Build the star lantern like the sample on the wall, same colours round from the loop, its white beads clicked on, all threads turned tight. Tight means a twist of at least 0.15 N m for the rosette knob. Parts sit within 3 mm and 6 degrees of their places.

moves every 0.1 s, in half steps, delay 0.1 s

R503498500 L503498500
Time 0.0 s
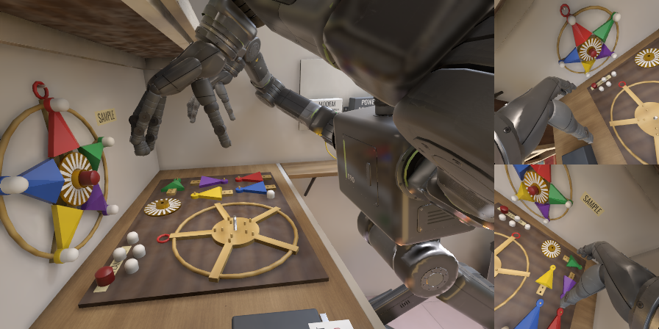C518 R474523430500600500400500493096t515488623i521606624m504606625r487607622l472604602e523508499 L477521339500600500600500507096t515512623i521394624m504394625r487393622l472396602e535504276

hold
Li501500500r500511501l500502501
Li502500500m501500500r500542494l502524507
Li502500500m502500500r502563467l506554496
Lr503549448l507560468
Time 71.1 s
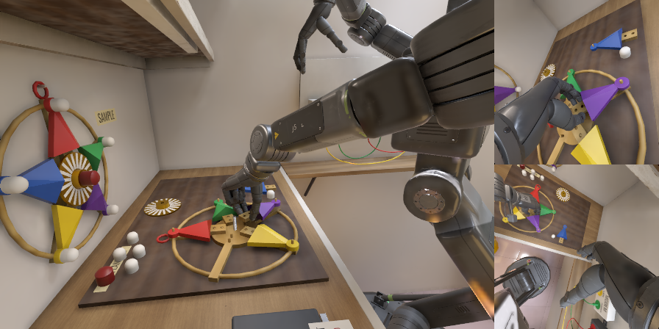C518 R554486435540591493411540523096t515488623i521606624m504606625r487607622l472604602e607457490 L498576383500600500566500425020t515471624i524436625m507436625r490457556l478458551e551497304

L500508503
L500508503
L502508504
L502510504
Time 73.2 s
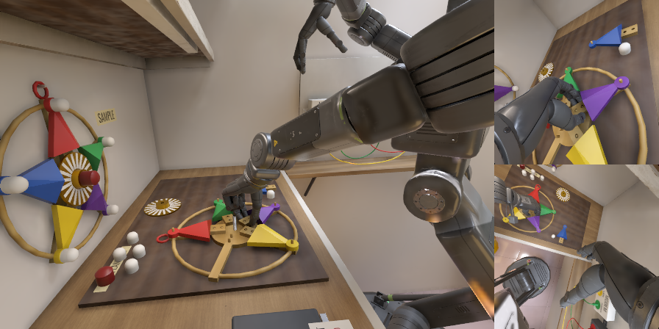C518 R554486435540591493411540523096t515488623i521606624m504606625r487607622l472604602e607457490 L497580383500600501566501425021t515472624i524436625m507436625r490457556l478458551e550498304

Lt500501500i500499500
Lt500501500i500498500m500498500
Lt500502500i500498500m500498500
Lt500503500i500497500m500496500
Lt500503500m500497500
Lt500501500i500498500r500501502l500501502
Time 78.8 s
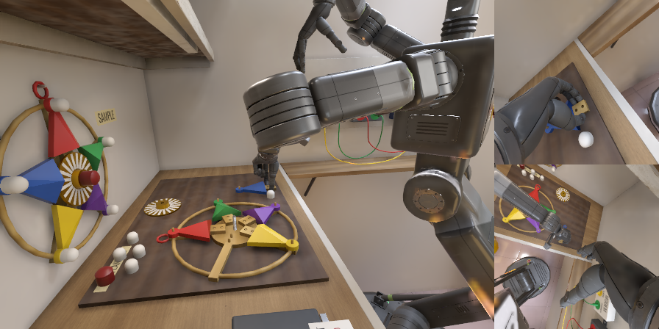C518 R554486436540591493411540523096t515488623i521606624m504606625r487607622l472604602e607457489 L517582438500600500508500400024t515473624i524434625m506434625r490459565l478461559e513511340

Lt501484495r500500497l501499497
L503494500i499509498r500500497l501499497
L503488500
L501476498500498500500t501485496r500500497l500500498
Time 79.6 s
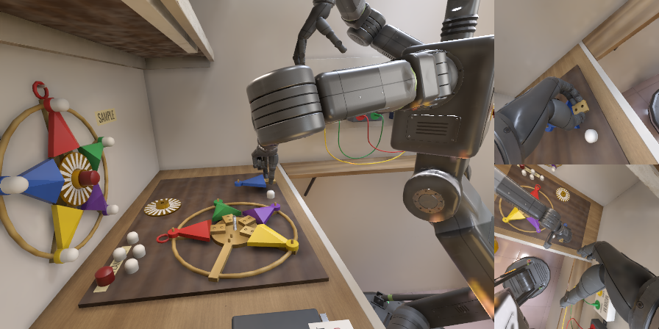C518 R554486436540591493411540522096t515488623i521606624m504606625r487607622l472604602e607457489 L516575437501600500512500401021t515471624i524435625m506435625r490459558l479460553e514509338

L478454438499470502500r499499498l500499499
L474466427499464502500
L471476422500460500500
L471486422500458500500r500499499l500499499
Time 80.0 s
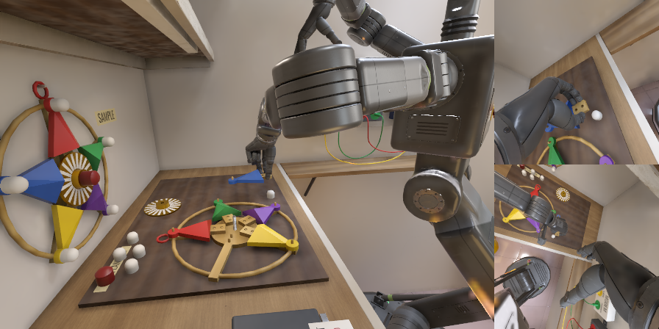C518 R554486435540591493411540523096t515488623i521606624m504606625r487607622l472604602e607457489 L511566424500600500533500405021t515471624i524435625m506435625r490458556l478459551e522504326

L470494419500458500500
L472498420500460500500e563488445
L471500422500460500500
L468498422499460502500
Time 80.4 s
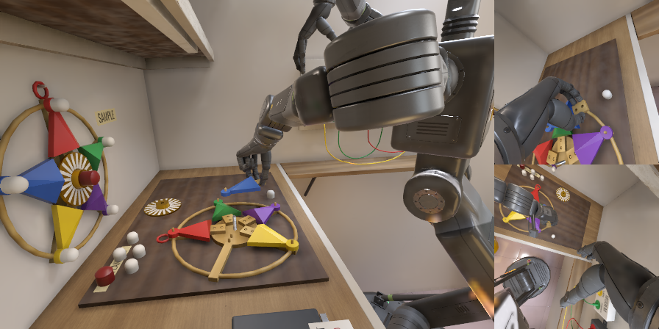C518 R554486435540591493411540523096t515488623i521606624m504606625r487607622l472604602e607457490 L505565408500600501558500419021t515471624i524435625m506435625r490457556l478458551e534500314

L469498421497460500500
L469498421498458499500
L469498424500460500500
L468500422499460502500e549496475
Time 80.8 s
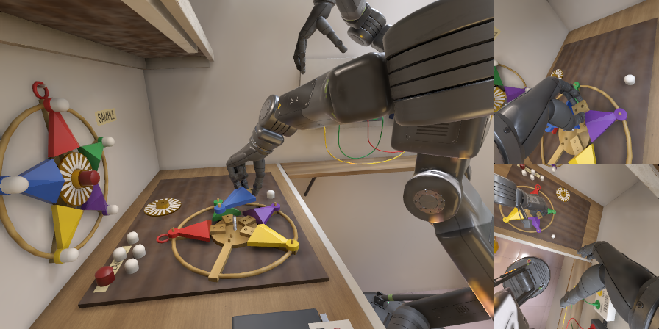C518 R554486435540591493411540523096t515488623i521606624m504606625r487607622l472604602e607457490 L499565392501600500579500439021t515471624i524435625m506435625r490457556l478458551e546498307

L469500421499460502500e546498478
L469500424500460500500e540498483
L471504428500460500500e535500485
L474512437500466500500
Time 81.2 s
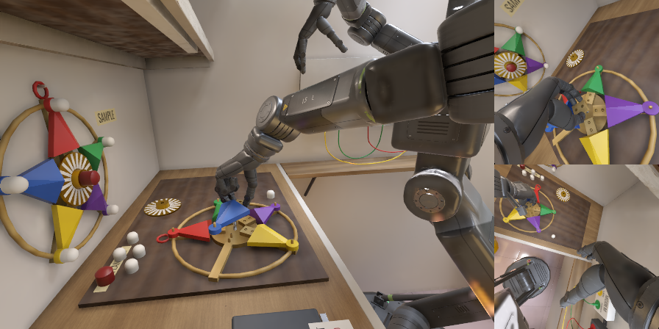C518 R554486435540591493411540523096t515488623i521606624m504606625r487607622l472604602e607457490 L492566376500600501593500463021t515471624i524435625m506435625r490457556l478458551e555497302

L481522451499474502500
L485532467497482500500
L494538485
L497534497
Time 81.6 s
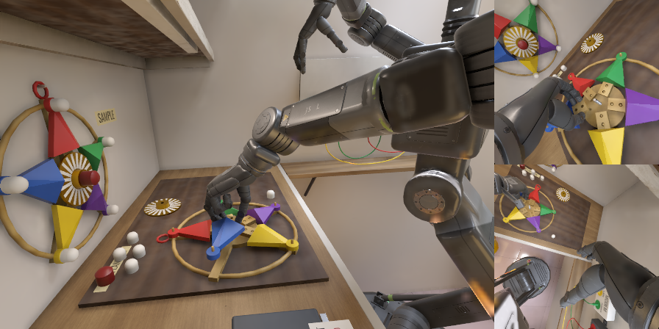C518 R554486435540591493411540523096t515488623i521606624m504606625r487607622l472604602e607457490 L488571366500600500598500479021t515471624i524435625m506435625r490457556l478458551e558498301

L500526500500500500500
L500514503
hold
hold
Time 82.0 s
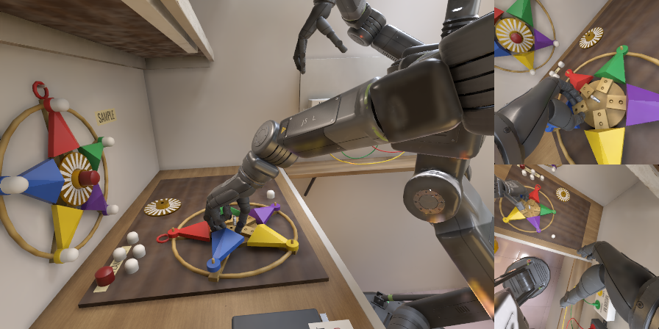C518 R554486435540591493411540523096t515488623i521606624m504606625r487607622l472604602e607457490 L488576366500600500598500479021t515471624i524435625m506435625r490457556l478458551e556498301

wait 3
L500500503
L499500504
hold
hold
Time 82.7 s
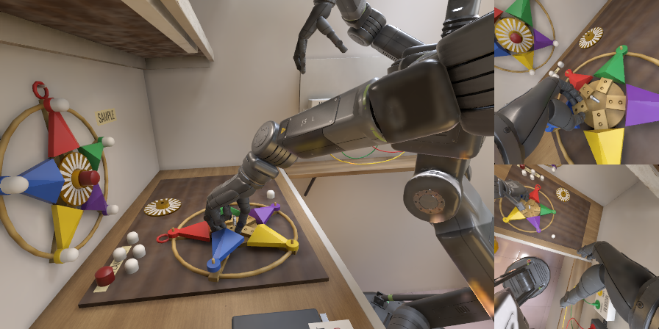C518 R554486435540591493411540523096t515488623i521606624m504606625r487607622l472604602e607457490 L488576366500600500598500479021t515471624i524435625m506435625r490457556l478458551e556498302

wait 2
L500498503500498500500
L499502504
L501506506497498500500
L500508503
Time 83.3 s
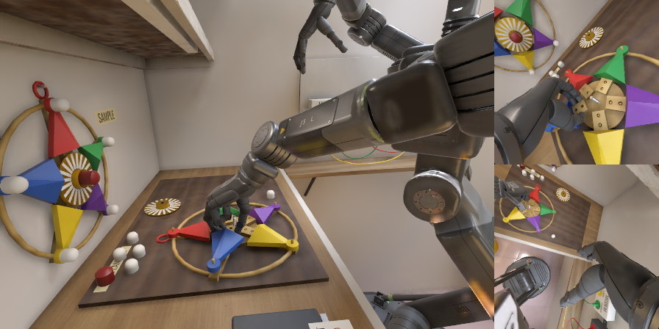C518 R554486435540591493411540523096t515488623i521606624m504606625r487607622l472604602e607457490 L488577366500600500598500480021t515471624i524435625m506435625r490457556l478458551e555499302

L500508503
L500510503500500500500
L500510503
L500508503
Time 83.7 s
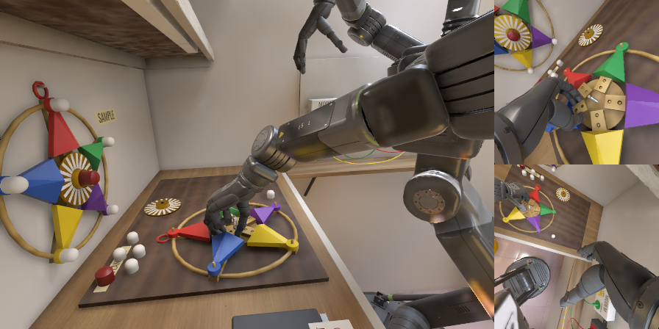C518 R554486435540591493411540523096t515488623i521606624m504606625r487607622l472604602e607457490 L488579366500600499598500481021t515471624i524435625m506435625r490457556l478458551e554499302

L500506503
L500504503
hold
hold
Lt501493498i499504499m500504499
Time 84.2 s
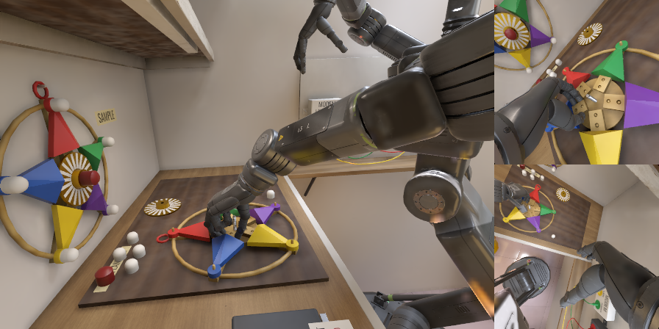C518 R554486435540591493411540523096t515488623i521606624m504606625r487607622l472604602e607457490 L488580366500600500598500481021t515471624i524435625m506435625r490457556l478458551e553499303

Lt500501500i500499500m500500501
Lm500499500
L502500501t500501500i500498500m500498500
Lt500501500i500498500m500498499
Lt500502500i500497500m500497500
Lt500503500i500497500
Li500497500
L500494503t500501500
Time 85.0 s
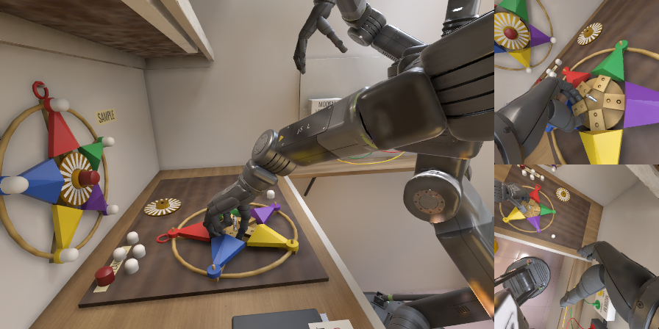C518 R554486435540591493411540523096t515488623i521606624m504606625r487607622l472604602e607457489 L488580366500600500598500481028t515475624i524432625m506431625r490457556l478458551e553499303

L500486503i500498500
L499476504r500502502l500501502
L495464506500498500500r500501503l500501503
L485454516500494500500t500501500i500501500r500502507l501502506
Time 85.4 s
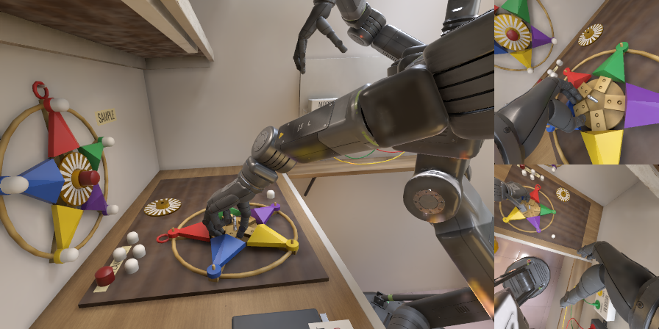C518 R554486435540591493411540523096t515488623i521606624m504606625r487607622l472604602e607457490 L488578366500600499598500481031t515476624i524429625m506430625r490458556l478459551e554499302

L470450527500490500500l500500504e473508511
L449454546500484500500l500500502e443516526
L427464564500476500500r500500502l500500502e411520546
L411478577500472500500r500500502e390522568
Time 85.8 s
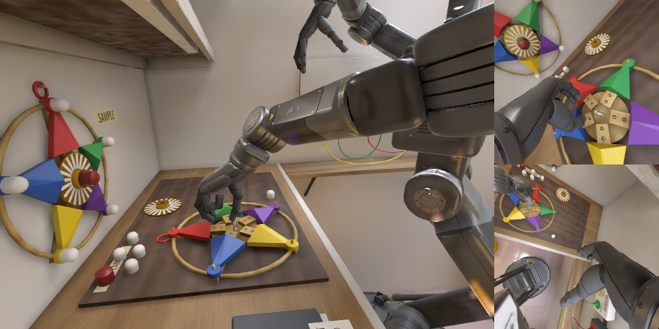C518 R554485435540592493411540523096t515488623i521606624m504606625r487607622l472604602e607457490 L482569371500600500599500487031t515476624i524430625m506430625r490460563l478460556e549500304

L402484585500468500500m500499500r500500502
L401492587500466500500r500500502l501500501
L400496588500466500500l501500501
L401498587499466502500
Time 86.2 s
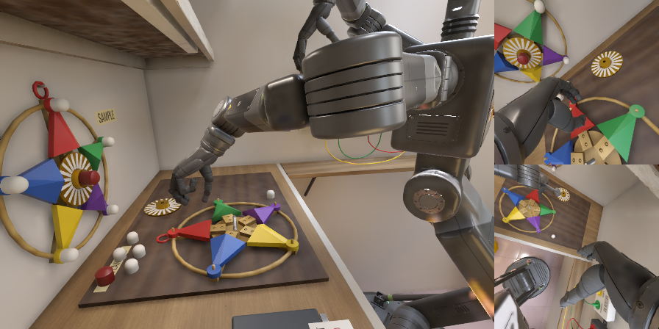C518 R554486435540591493411540523096t515488623i521606624m504606625r487607622l472604602e607457490 L463566387501600500600499509032t515477624i524430625m506430625r490460565l478460558e526503321

L401498587499466502500l500501501
L409502580499470502500
L420510569500474503500
L440518552500478503500e467508597
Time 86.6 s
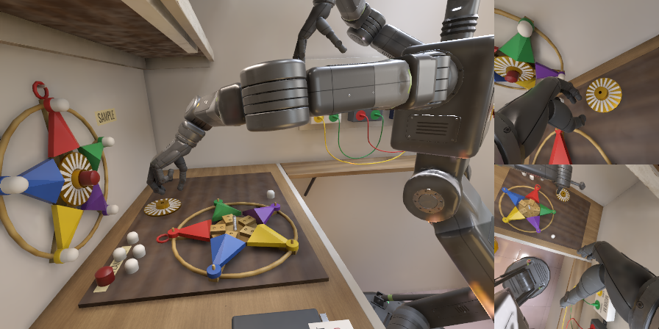C518 R554486436540591493411540523096t515488623i521606624m504606625r487607622l472604602e607457490 L443566404501600500595499531032t515477624i524430625m506429625r490460566l479461559e510506346

L461522532500486503500
L477522515500492503500
L492520504
L500512500
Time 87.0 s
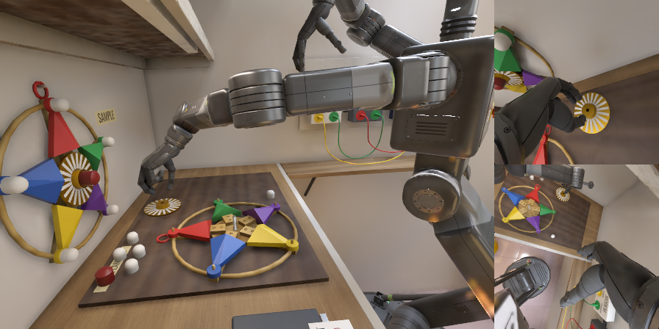C518 R554486436540591493411540523096t515488623i521606624m504606625r487607622l472604602e607457490 L434571412501600500591499542032t515477624i524430625m506429625r490460566l478461559e506507361

hold
hold
hold
hold
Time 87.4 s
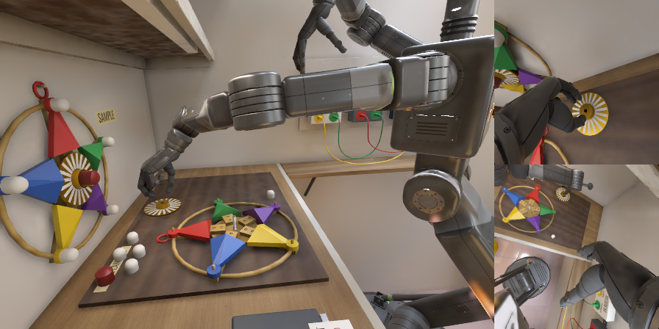C518 R554486436540591493411540522096t515488623i521606624m504606625r487607622l472604602e607457490 L433573412500600500591500542032t515477624i524430625m506429625r490460566l478461559e506508362

hold
L504496498
L505496497
hold
hold
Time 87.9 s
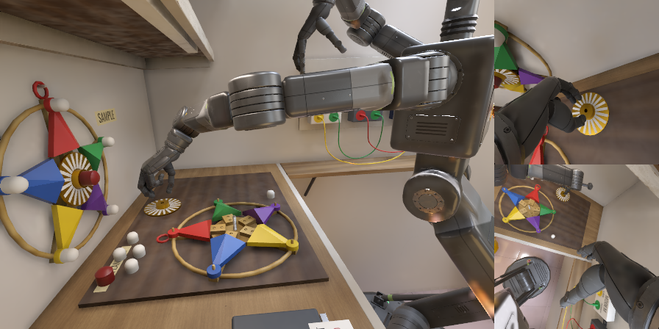C518 R554486436540591493411540523096t515488623i521606624m504606625r487607622l472604602e607457490 L433573412500600500591500542032t515477624i524430625m506429625r490460566l478461559e506508362

hold
L503500500t500506500i500494500m500495500
L503506503t500508500i500492500m500492500
L503514503
L502518501498502499500
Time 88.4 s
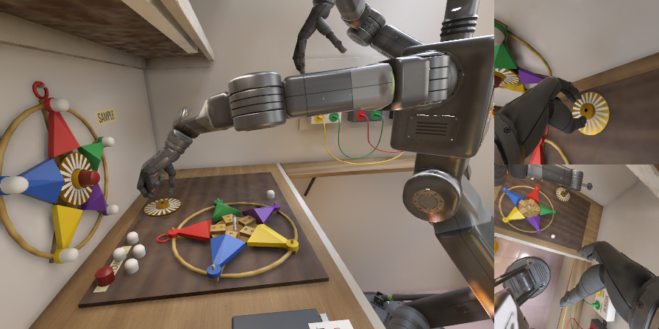C518 R554486436540591493411540522096t515488623i521606624m504606625r487607622l472604602e607457490 L434574412500600500591500542041t515481624i524425625m506425625r490460566l478461559e506509362

L503520500
L503520500
L503518500
L503516500
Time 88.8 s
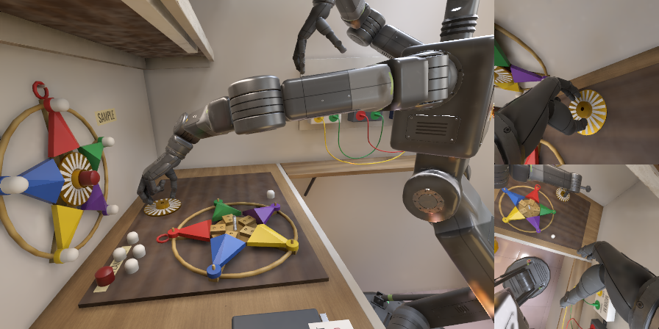C518 R554486436540591493411540523096t515488623i521606624m504606625r487607622l472604602e607457490 L434579412501600500591499541047t514484624i524422625m506421625r490460566l478461559e506511363

L504512501
L503506500
L503500500
L503498500
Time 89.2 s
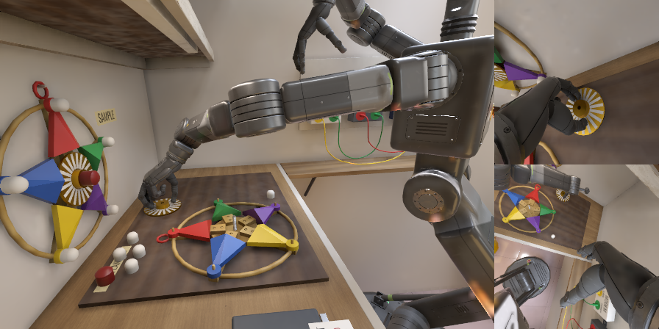C518 R554486436540591493411540522096t515488623i521606624m504606625r487607622l472604602e607457490 L434581412501600500591499541047t514484624i524422625m506421625r490460566l478461559e506512363

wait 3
Lt501495500i500505500m500505500
hold
Lt500495500i500505500m500505500
Lt500497500i500505500m500505500
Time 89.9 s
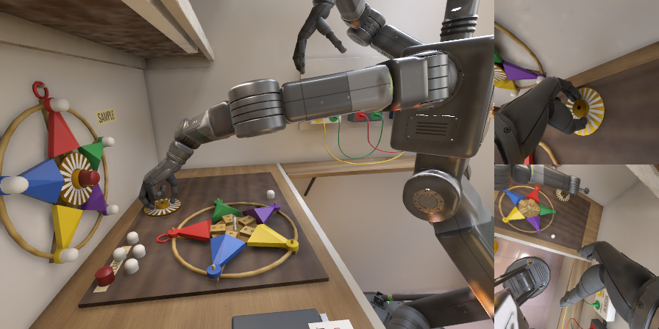C518 R554486436540591493411540523096t515488623i521606624m504606625r487607622l472604602e607457490 L434581412501600500591499541040t515481624i524426625m506425625r490460566l478461559e506512363

Lt500497500i500505500m500505500
Lt500497500i500505500m500505500
Lt500502500i499500500m500505500
Lt500500501i499501500m500501500
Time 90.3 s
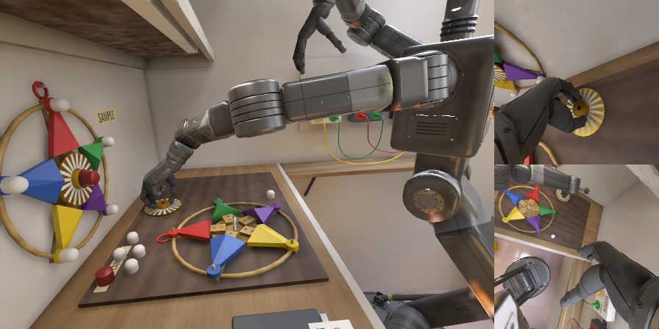C518 R554486436540591493411540522096t515488623i521606624m504606625r487607622l472604602e607457490 L434581412501600500591499541033t515478624i524431625m506431625r490460566l478461559e506512363

Lt501492499i499503499m500502499r500500499l501500499
Lt501485497i499507498m500504498r500500497l501500497
L503494500t501487497i500506499
L503486500t500488498i500507499m500506498r500500497l501500497
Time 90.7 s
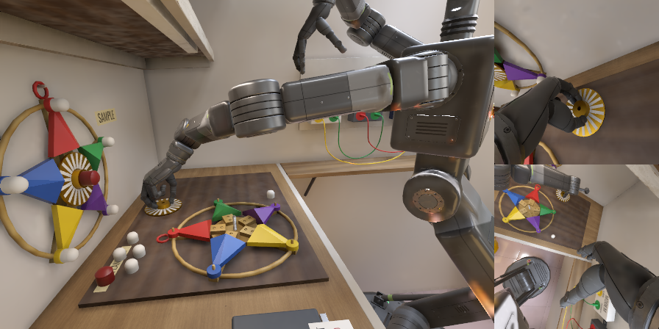C518 R554486436540591493411540522096t515488623i521606624m504606625r487607622l472604602e607457490 L434581412501600500591499541031t515478624i523431625m506432625r490460565l479461558e506512363

L504472498t500488498i499508499r500500497
L508458496i499508498m499507498l501499498
L522448489t501487497r500500497l500500498
L539440478t501486497l500500498
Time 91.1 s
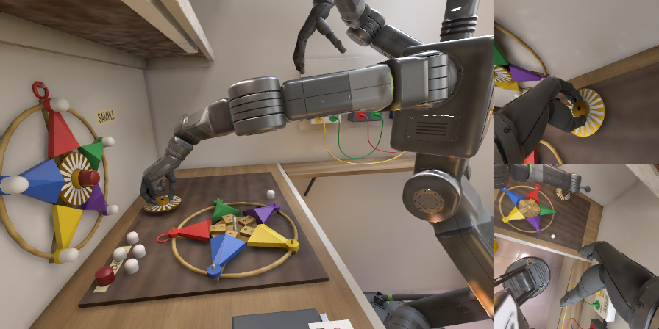C518 R554486436540591493411540522096t515488623i521606624m504606625r487607622l472604602e607457490 L434577412501600500591500541030t515478624i524432626m506432625r490460561l479461555e506510362

L562442462t502485497m500506498r500499497l500500498
L585452446t502484496i499507498m500507498l500499498
L604468435t502482495i499508498m500508497
L615482429500500500500r499499499l500499499
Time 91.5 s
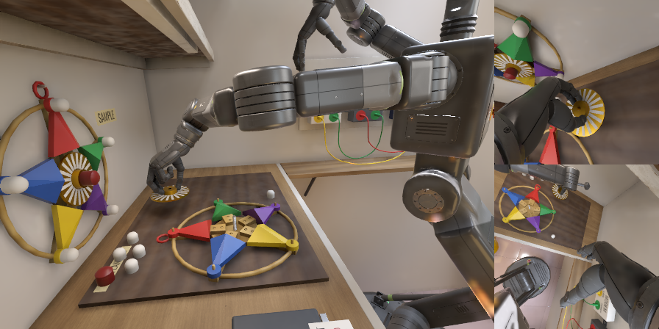C518 R554486436540591493411541522096t515488623i521606624m504606625r487607622l472604602e607457490 L445567405500600500591500541030t515477624i524433625m506432625r490459558l479460552e509506348

L619492427t501483496l500499499
L619496427500498500500i498509498r500499499
L618500428
L612504432
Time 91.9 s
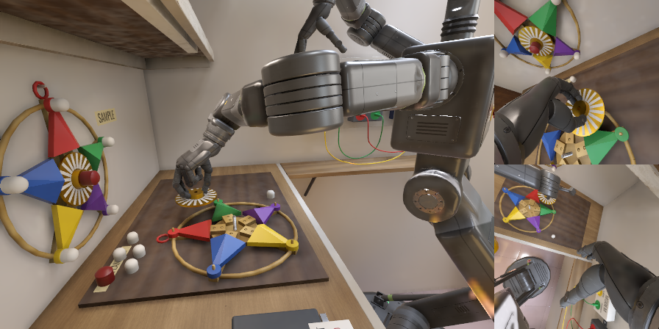C518 R554486435540591493411540522096t515488623i521606624m504606625r487607622l472604602e607457490 L467564390499600500591501541029t516477624i524433625m506432625r490459557l478459551e520504328

Re498500496 L599508442r499499499l500499500e568494432
L579514454
L552516470
L528514484
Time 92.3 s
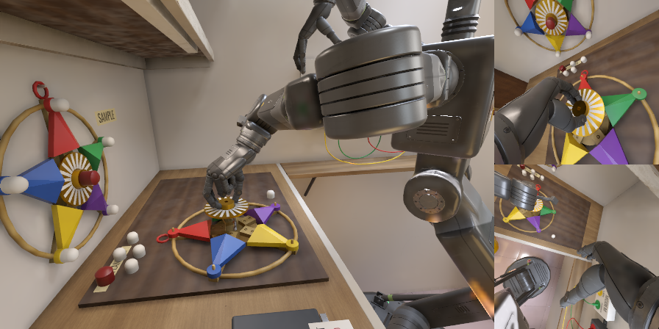C518 R554486435540591493411540523096t515488623i521606624m504606625r487607622l472604602e607457490 L487566378499600500591501542029t516477624i524432625m506432625r490458556l478458551e533503315

L511510496
hold
hold
hold
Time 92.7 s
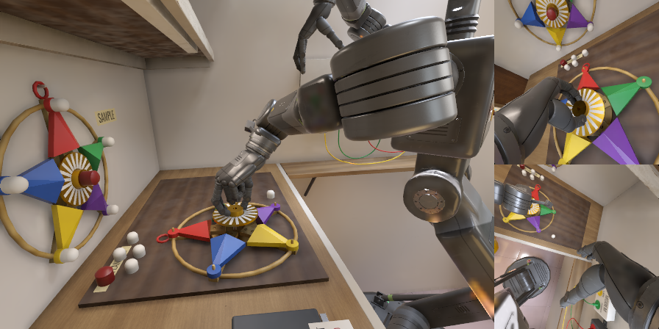C518 R554486435540591493411540523096t515488623i521606624m504606625r487607622l472604602e607457490 L490569376500600500591500542029t516477624i524432625m506432625r489458556l478458551e536502313

hold
hold
L499498504
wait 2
L500498503
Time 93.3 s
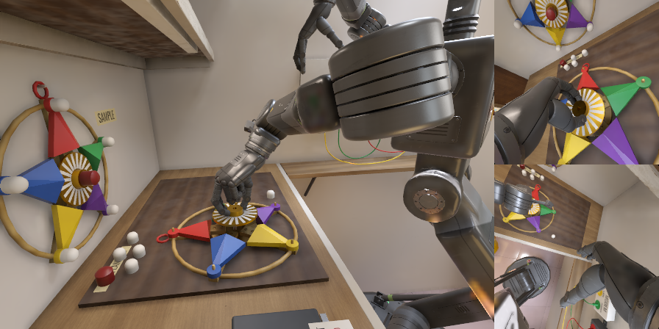C518 R554486435540591493411540523096t515488623i521606624m504606625r487607622l472604602e607457490 L490569376500600500591500542029t516477624i524432625m506432625r489458556l478458551e535502313

hold
Lt500483496r500499500
hold
L499498502500504500500
L497500500500506500500
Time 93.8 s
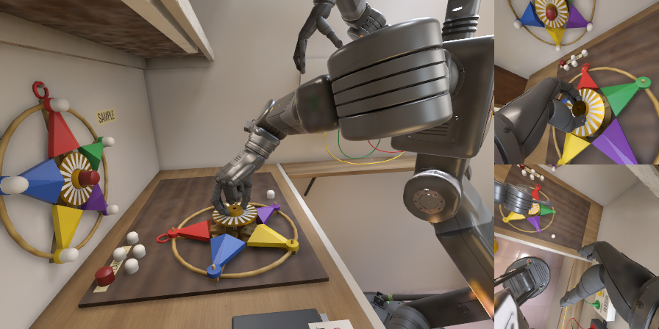C518 R554486435540591493411540523096t515488623i521606624m504606625r487607622l472604602e607457490 L490569376500600500591500542029t515477624i524433625m506432625r490457556l478458551e535502313

L498502499
L500506500500502500500
L502508501
L500510503
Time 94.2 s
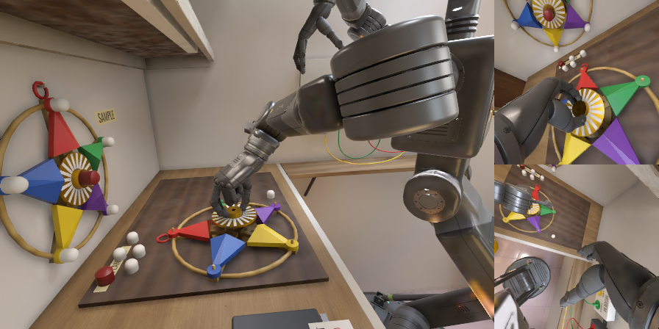C518 R554486435540591493411540523096t515488623i521606624m504606625r487607622l472604602e607457490 L490570376500600500592500539029t515477624i524433625m506432625r490457556l478458551e536502313

L500510503
L502510501
L502510501
L502510501
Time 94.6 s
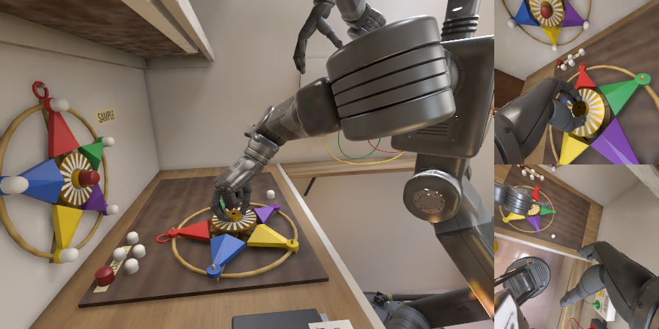C518 R554486435540591493411540523096t515488623i521606624m504606625r487607622l472604602e607457490 L490572376500600500592500539029t515477624i524433625m506432625r490457556l478458551e535502313

L500510503
L500510503
L500510503
L502510501
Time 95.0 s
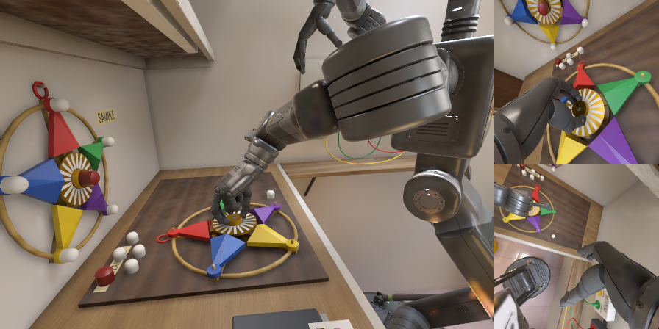C518 R554486435540591493411540523096t515488623i521606624m504606625r487607622l472604602e607457490 L489575376500600500592500539029t515477624i524433625m506432625r490457556l478458551e535502314

L502508501
L502506501
hold
hold
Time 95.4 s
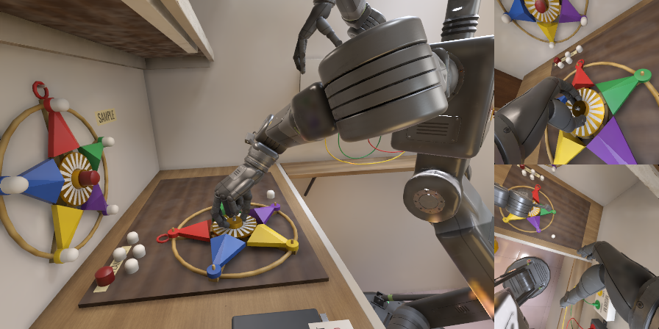C518 R554486435540591493411540523096t515488623i521606624m504606625r487607622l472604602e607457490 L489577376500600500592500539029t515477624i524433625m506432625r490457556l478458551e534502314

L502498501t500487497i499507498m500505498
L499496502t500496499i500502499m500502499
L499490502t500501500i500499500m500499500
L500482503t500501500i500499500m500499500
L499468507t500501500i500498500m500498500
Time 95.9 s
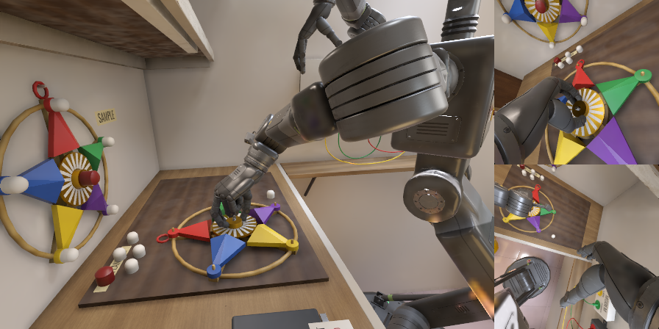C518 R554486435540591493411540523096t515488623i521606624m504606625r487607622l472604602e607457490 L489576376500600500592500539032t515478624i524432625m506431625r490457556l478458551e534502314

L496458517t500502500i500498500m500498500
L486456540t500505500i500493500m500494500r500501501l500501501
L477464566t500504500m500494500r500500503l500500503
L464476595r500501504l500501504
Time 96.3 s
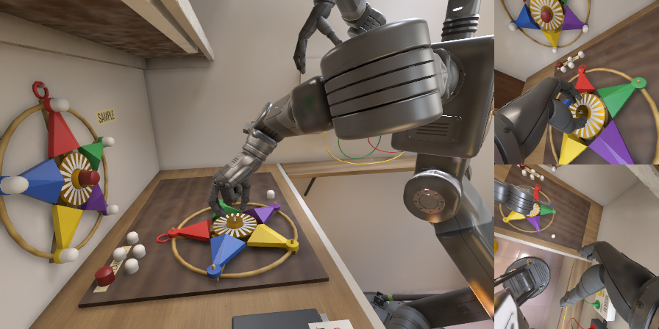C518 R554486435540591493411540523096t515488623i521606624m504606625r487607622l472604602e607457490 L488569379500600500592500539038t514481624i524428625m506428625r490457556l478458551e533502315

L456490614t501500500l501502506
L455502615r500503504
L462514601500498500500r500502504l500500502e437508596
L474524569r500501505l500500502
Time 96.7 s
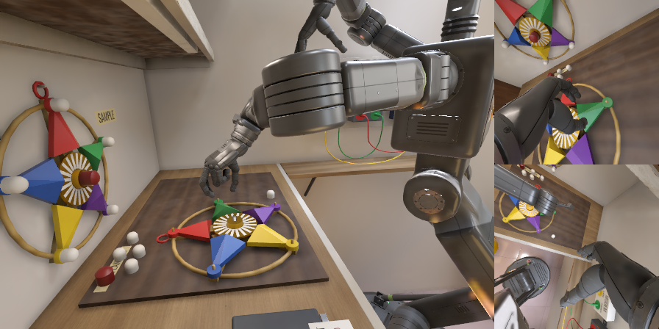C518 R554486435540591493411540523096t515488623i521606624m504606625r487607622l472604602e607457490 L480567400500600500592500539044t515483624i524424625m506424625r490459561l478460557e517505333

L486526540r500500502
L495526516r500500502
L501518506l501501501
L503508500
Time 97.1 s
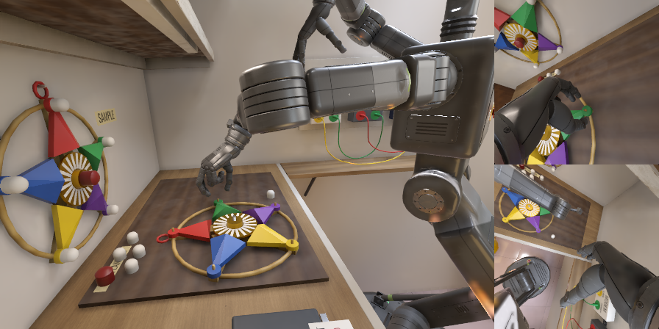C518 R554486436540591493411540522096t515488623i521606624m504606625r487607622l472604602e607457489 L476572410500600500592500540044t515483624i524424625m506424625r490460565l478460559e511506344

L503502500
hold
hold
hold
hold
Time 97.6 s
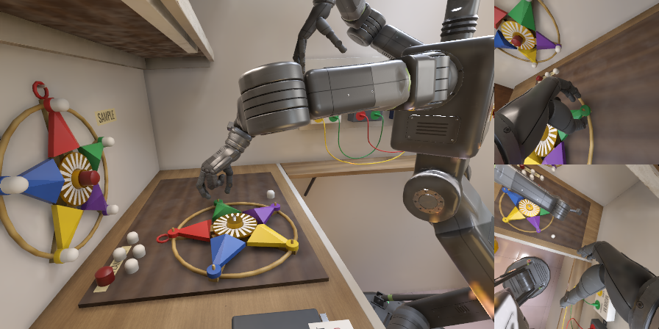C518 R554486436540591493411540523096t515488623i521606624m504606625r487607622l472604602e607457489 L476574410500600500592500540044t515483624i524424625m506424625r490460566l479461560e511507344

hold
L504496498
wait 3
L502502501t500499500i500501500
L502506501t500494500i500503500m500503500r500499499l500500499
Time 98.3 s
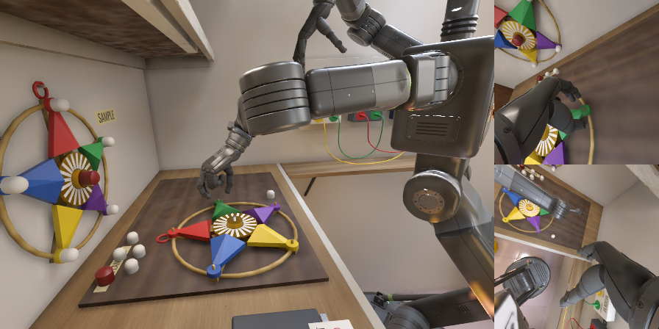C518 R554486436540591493411540523096t515488623i521606624m504606625r487607622l472604602e607457490 L476574409500600500592500540044t515483624i524424625m506424625r490460566l479461560e511507344

L503514500t500498500i500502500m500502500r500499500
L503516500t500496500i500502500m500502500
L503518500t500490498i499505499m500505499r500500498l500499498
L502518501499500502500t500501500i500501500m500501500r500501500l500500501
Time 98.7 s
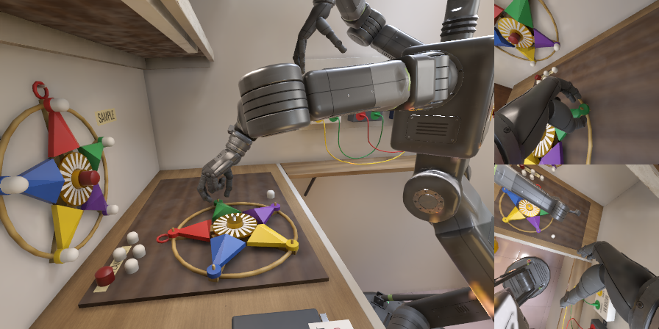C518 R554486436540591493411540523096t515488623i521606624m504606625r487607622l472604602e607457489 L476577409500600500592500540037t515478624i524427625m506426625r490459566l478461559e511508344

L500514500i500499500r500500501
L500508500t500506501
L503502500
hold
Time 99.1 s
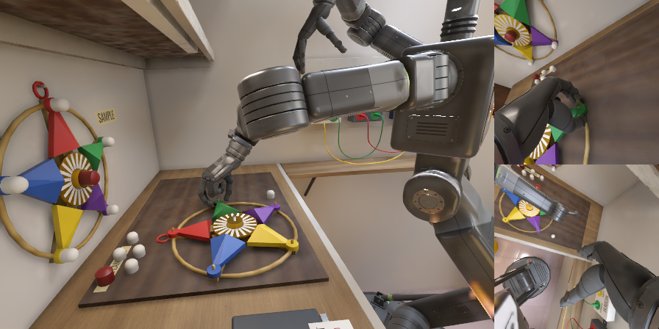C518 R554486436540591493411540523096t515488623i521606624m504606625r487607622l472604602e607457489 L476580409499600500592501540037t515480624i524427625m506427625r490460566l478461560e511509345

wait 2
Lt500497500i500502500m500502500
Lt500494500i500504500m500505500
Li500504500
Lt500495500i500504500m500505500
